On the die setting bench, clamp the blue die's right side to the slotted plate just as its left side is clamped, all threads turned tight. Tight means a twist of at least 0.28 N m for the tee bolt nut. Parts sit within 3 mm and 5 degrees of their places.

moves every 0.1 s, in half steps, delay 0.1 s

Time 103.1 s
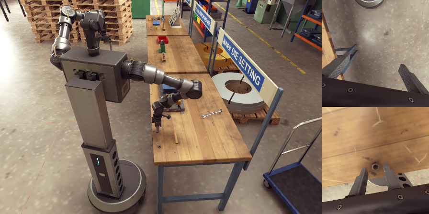C538 R500781537500600500509500400035e559679528 L381679681500600500403500523110e337598638

R498502500500512500500
R496506500500526500497
R494514500500538500500
R494522500500540500500
R496528500500530500500
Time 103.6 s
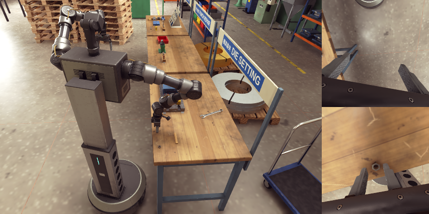C538 R499782537500600500494500400032e559680529 L381679681500600500403500523110e337598638

R498528500500516500500
R500518500
R500508500500502500478
hold
hold
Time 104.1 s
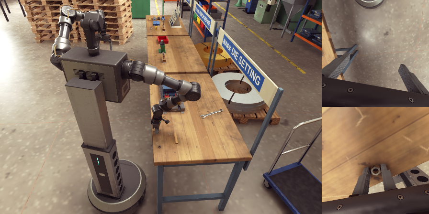C538 R499787537500600500479500402019e557684529 L381679681500600500403500523110e337598638

hold
hold
hold
R504480508500492500500
R508462520500478500500
R519452546500452500500
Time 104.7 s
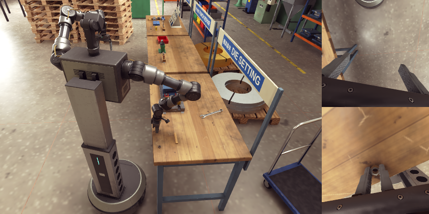C538 R500783539500600500486500401018e558681530 L381679681500600500403500523110e337598638

R529456570500428500500
R539464589500408498500e507466556
R540472597500400498500
R542476599500398498500
R544478599498398500500
